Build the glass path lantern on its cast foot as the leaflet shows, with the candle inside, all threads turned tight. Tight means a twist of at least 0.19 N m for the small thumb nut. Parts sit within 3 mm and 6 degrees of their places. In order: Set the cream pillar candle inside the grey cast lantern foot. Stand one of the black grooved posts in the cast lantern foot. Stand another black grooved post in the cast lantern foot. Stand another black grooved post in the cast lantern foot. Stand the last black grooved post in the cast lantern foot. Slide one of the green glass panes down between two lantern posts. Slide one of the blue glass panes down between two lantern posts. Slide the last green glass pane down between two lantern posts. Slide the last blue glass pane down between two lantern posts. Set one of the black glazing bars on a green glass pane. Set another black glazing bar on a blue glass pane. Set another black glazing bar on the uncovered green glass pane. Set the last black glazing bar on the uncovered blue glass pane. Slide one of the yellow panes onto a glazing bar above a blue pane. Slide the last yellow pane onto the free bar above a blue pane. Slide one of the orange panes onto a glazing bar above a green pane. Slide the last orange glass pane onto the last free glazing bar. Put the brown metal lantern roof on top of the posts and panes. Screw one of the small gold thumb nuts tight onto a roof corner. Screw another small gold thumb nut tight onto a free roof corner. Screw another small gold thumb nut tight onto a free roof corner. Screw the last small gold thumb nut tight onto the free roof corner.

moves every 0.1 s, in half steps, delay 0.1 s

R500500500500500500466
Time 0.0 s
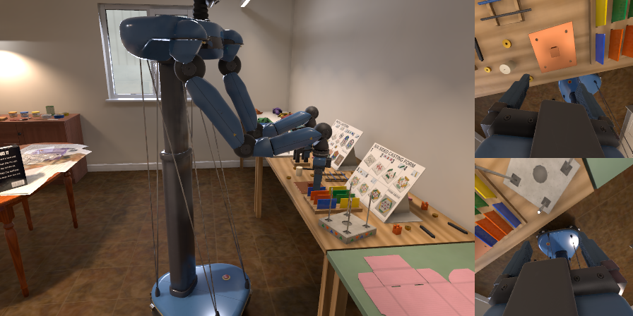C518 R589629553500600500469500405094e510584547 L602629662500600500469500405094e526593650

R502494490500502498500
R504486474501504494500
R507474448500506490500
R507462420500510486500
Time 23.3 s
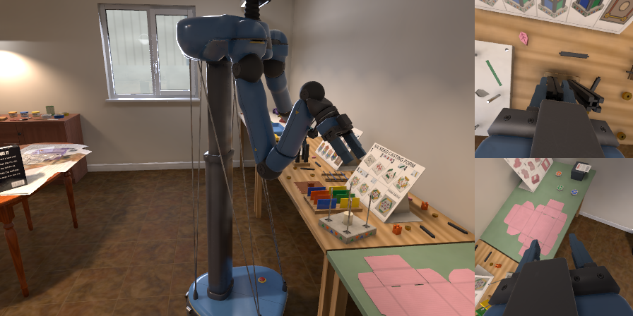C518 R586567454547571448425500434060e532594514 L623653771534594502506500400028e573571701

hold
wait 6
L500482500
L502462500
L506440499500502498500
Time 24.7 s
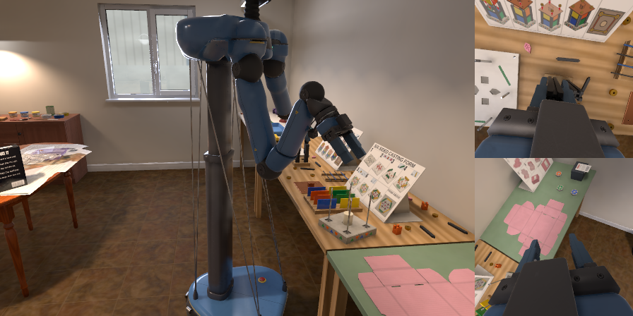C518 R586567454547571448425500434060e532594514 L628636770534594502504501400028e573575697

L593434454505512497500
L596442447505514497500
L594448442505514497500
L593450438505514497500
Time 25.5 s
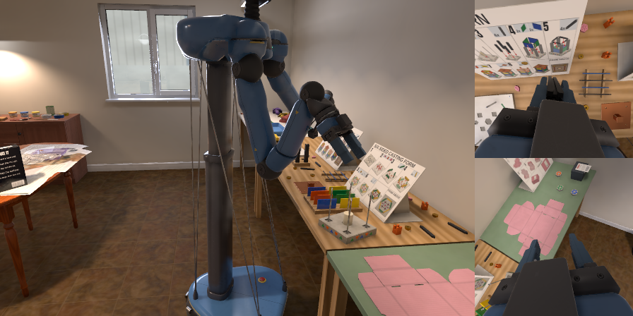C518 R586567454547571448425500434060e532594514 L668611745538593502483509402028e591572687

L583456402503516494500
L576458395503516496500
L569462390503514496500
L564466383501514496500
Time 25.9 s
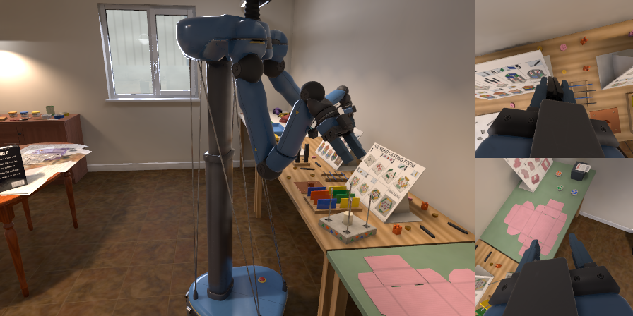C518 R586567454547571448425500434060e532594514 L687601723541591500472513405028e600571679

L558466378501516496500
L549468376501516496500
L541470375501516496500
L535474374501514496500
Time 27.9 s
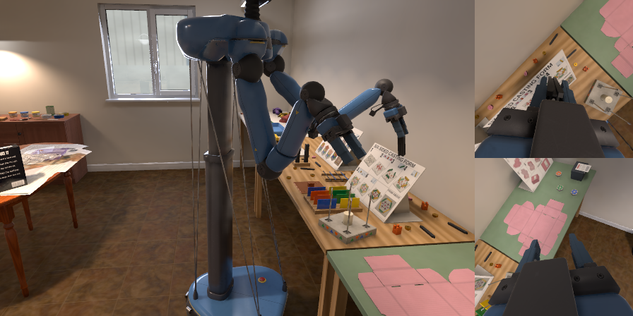C518 R586567454547571448425500434060e532594514 L687582582540588475426515434028e602577619

L417506401497516504500
L412508409499516504500
L411512415499514504500
L409518422499514504500
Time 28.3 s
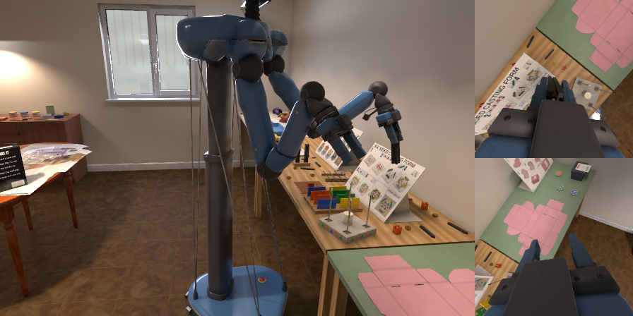C518 R586567454547571448425500434060e532594514 L668583559535589470419512443028e594580610

L406526430499514504500
L411536437499512504500
L419548448499510504500
L443556466500508502500
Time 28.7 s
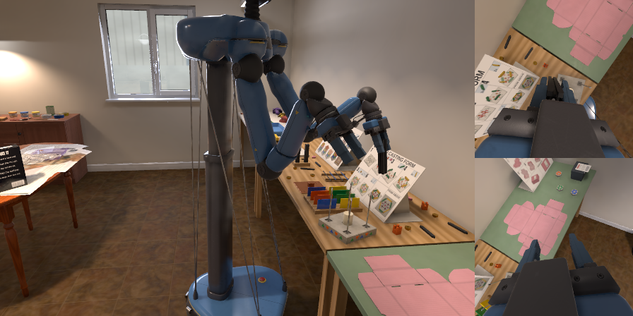C518 R586567454547571448425500434060e532594514 L648589543529589466413510451028e583584606

L468560485
L487552496500502500500
L496536499
L500516500
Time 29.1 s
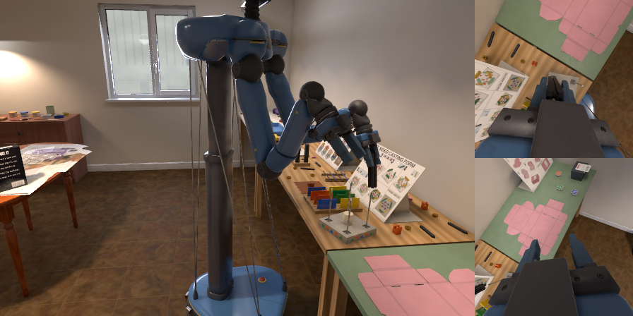C518 R586567454547571448425500434060e532594514 L639602538528590465412510454028e575589609

hold
L500498500
hold
hold
hold
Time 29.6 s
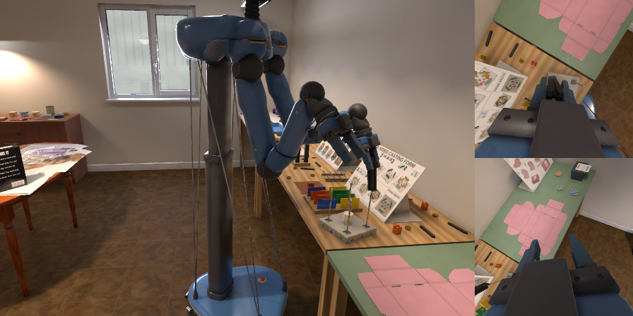C518 R586567454547571448425500434060e532594514 L639604538527590465411510455028e575590609

L498508500
L498516500
L498518500
L498516502
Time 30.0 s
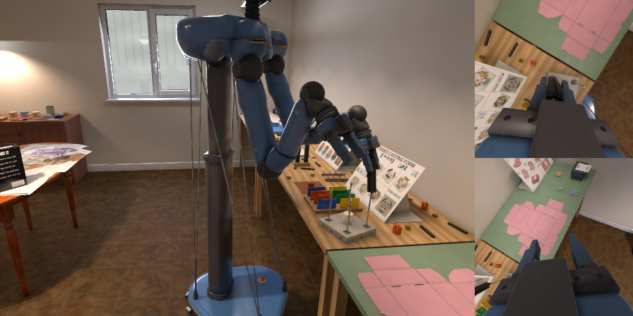C518 R586567454547571448425500434060e532594514 L639606538527590465411510455028e574590610

L498514502
L498514500500500502500
L498512500
L500512498501500506500
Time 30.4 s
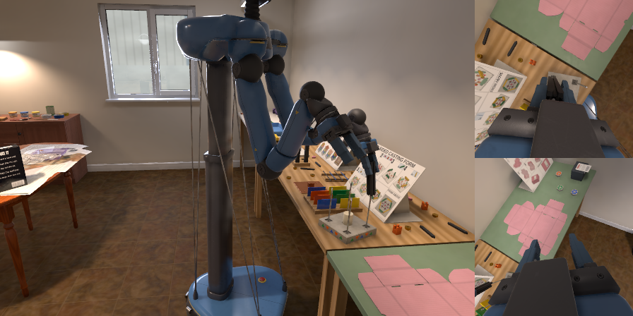C518 R586567454547571448425500434060e532594514 L639610538528590466412510454028e573591611

L509514493505502517500
L517512493508502526500
L513504494505500519500
hold
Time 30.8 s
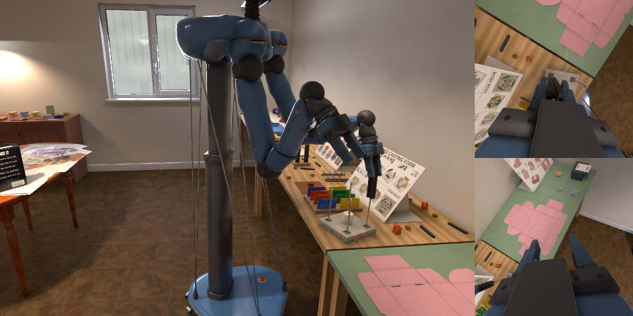C518 R586567454547571448425500434060e532594514 L642613537516594469411500455028e578587608

L500498500
hold
hold
hold
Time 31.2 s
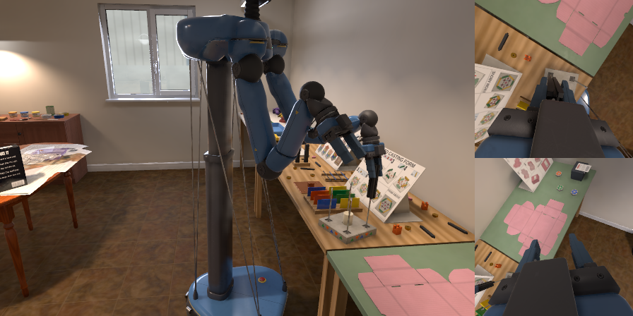C518 R586567454547571448425500434060e532594514 L642613537515594470411500455028e580586607

L500514500
L500534500
L500556500
L500570500
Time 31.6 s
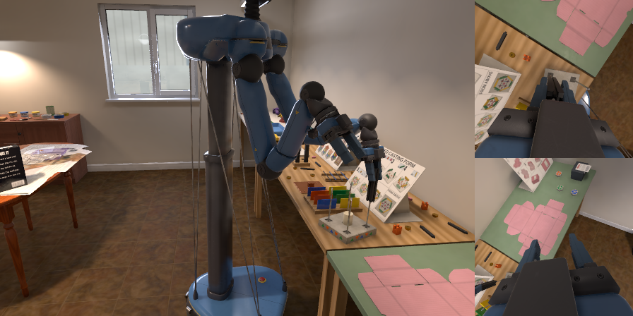C518 R586567454547571448425500434060e532594514 L642618537515594469411500455028e579587608

L498578502
L498578502
L498576500
L498570498
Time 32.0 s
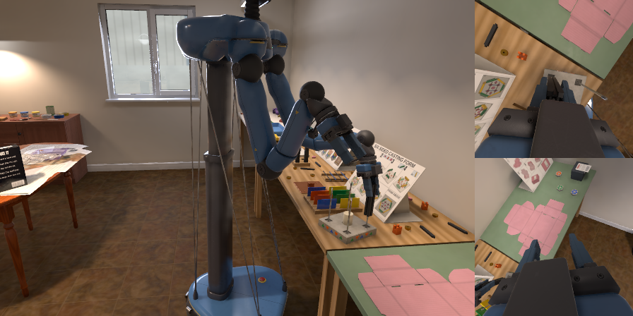C518 R586567454547571448425500434060e532594514 L642635537515594470411500455028e576589610

L498554500
L498536500
L498524500
L498518500
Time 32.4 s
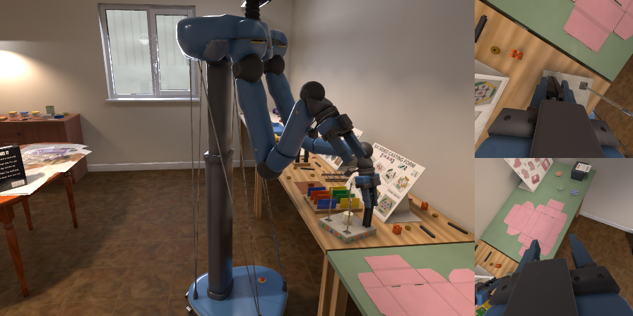C518 R586567454547571448425500434060e532594514 L642646537515594469411500455028e576590611

hold
hold
hold
L498504500500500500516
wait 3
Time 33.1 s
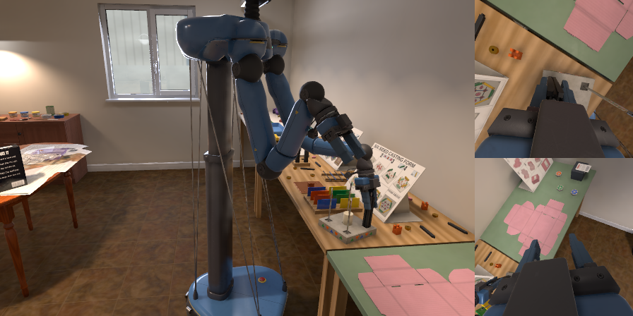C518 R586567454547571448425500434060e532594514 L642648537515594469411500455028e576589611

hold
hold
hold
hold
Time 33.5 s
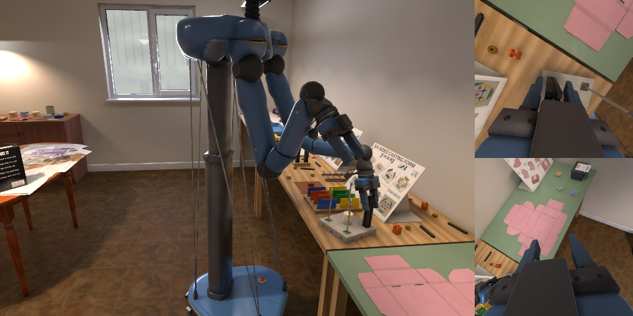C518 R586567454547571448425500434060e532594514 L642649537515594469411500455044e576590611

hold
hold
L500482500
L500460500
